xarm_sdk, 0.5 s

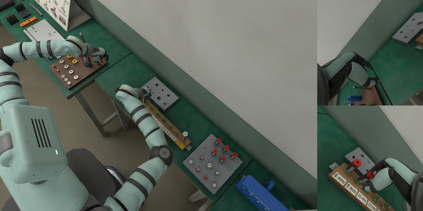R 553 102 884, 1 1 -100, 100 0 1, 19, tips 13 17 104, 13 61 105, 5 36 61. L 520 378 952, 0 0 -100, -100 1 0, 17, tips 13 -19 104, 13 -60 106, 5 -37 62. Base. Camera 245 -326 1836, 31 33 -89, 72 -69 0
right.set_servo_cartesian([552.7, 102.4, 884.1, 179.6, -0.4, 89.9])
right.set_gripper_position(199)
right.move_thumb(12.9, 17.4, 104.4)
right.move_index(12.9, 61.4, 105.3)
right.move_middle(5.3, 36.3, 61.2)
left.set_servo_cartesian([520.0, 377.8, 952.2, 179.9, -0.1, -90.5])
left.set_gripper_position(180)
left.move_thumb(12.8, -18.8, 104.4)
left.move_index(13.3, -60.2, 105.6)
left.move_middle(5.3, -36.7, 62.1)
base.move(0.0, 0.0, 0.0)

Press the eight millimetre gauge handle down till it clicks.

right.set_servo_cartesian([554.0, 99.6, 907.5, 179.6, -0.5, 89.8])
right.set_gripper_position(200)
right.move_thumb(13.3, 17.3, 104.4)
right.move_index(12.8, 61.3, 105.3)
right.move_middle(5.4, 36.7, 64.4)
left.set_servo_cartesian([520.4, 377.9, 952.0, 179.8, -0.1, -90.5])
left.set_gripper_position(182)
left.move_thumb(12.9, -18.6, 104.4)
left.move_index(13.2, -59.7, 105.6)
left.move_middle(5.3, -36.8, 62.3)
base.move(-0.1, 0.2, 0.0)
